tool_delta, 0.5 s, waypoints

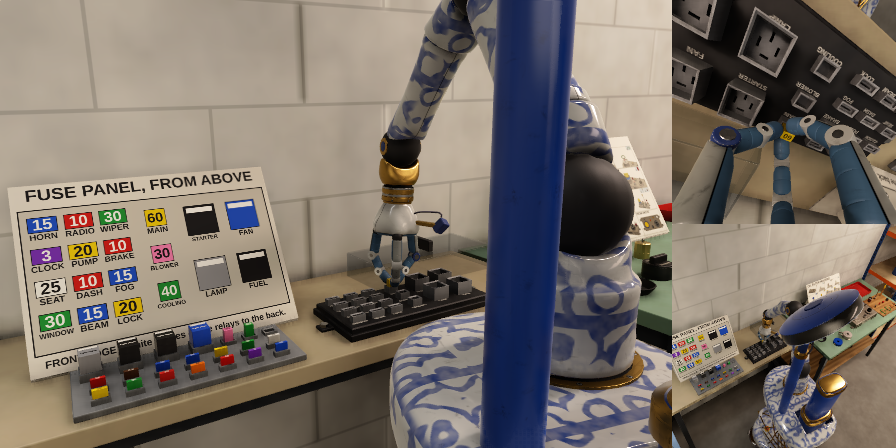R 101 327 945, -6 100 -3, -88 -7 -47, 8, tips 0 -10 143, 12 4 145, -12 4 145. Base. Camera 376, -1 22 97, 100 3 0

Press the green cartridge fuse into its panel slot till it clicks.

R506562471500500500517t500490502i505505501m494506501 B500500500
